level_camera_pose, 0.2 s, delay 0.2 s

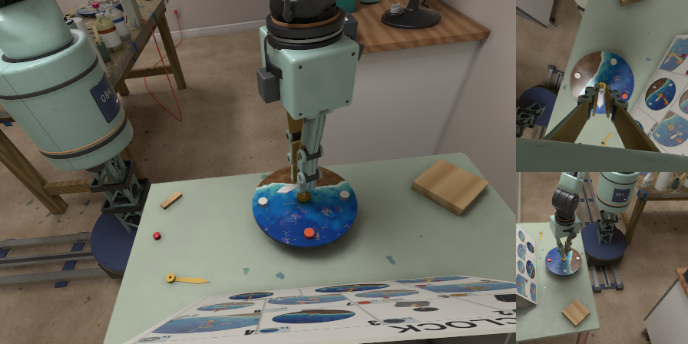R 41 376 364, 0 100 0, 30 0 -95, 14. Camera 493, -7 70 71, 99 11 0
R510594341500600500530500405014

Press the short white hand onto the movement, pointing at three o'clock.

R510594341500600500503500400000
